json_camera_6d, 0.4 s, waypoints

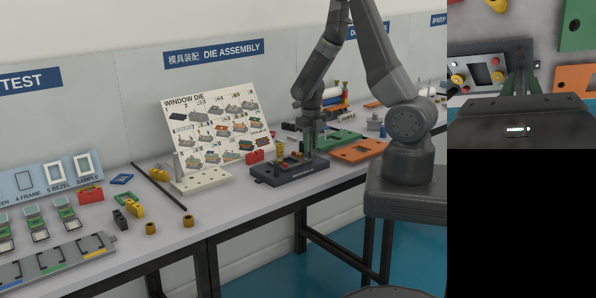R 322 -7 1456, 7 93 36, 84 -25 48, 28. Base. Camera 600, -7 -93 -35
{"arm": {"position": [0.322, -0.007, 1.456], "rotation": [-0.533, -0.269, 0.802, 0.844, -0.245, 0.478], "gripper": 0.028}, "base": [0.000, 0.000, 0.000]}

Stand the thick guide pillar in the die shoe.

{"arm": {"position": [0.313, -0.095, 1.423], "rotation": [-0.533, -0.270, 0.802, 0.844, -0.245, 0.478], "gripper": 0.028}, "base": [0.000, 0.000, 0.000]}
